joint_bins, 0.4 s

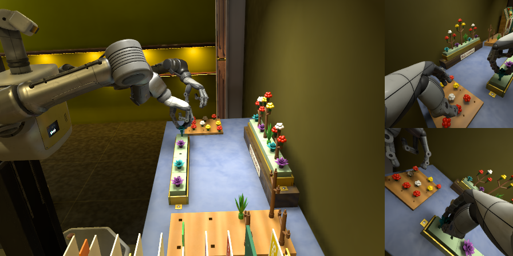R joints 110 17 -103 106 61 -67 116, 573 181 94, 0 1 -100, 99 13 0, 16, tips 16 33 134, 26 64 135, 7 67 136, -11 46 64. L joints 29 69 -14 103 96 -64 9, 632 378 111, -9 -42 -91, -91 40 -9, 62, tips 12 -12 134, 25 -89 136, 7 -90 135, -11 -44 71. Torso joints 630. Base. Camera 640 -918 586, -2 91 -42, 100 0 -5

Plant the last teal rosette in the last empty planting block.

128 128 126 131 122 127 131 3 128 129 128 127 127 128 128 128 128 128 128 127 128 128 128 128 128 128 128 152 128 128 128 128 128 128 128 128 128 128 128 128 128 128 128 128
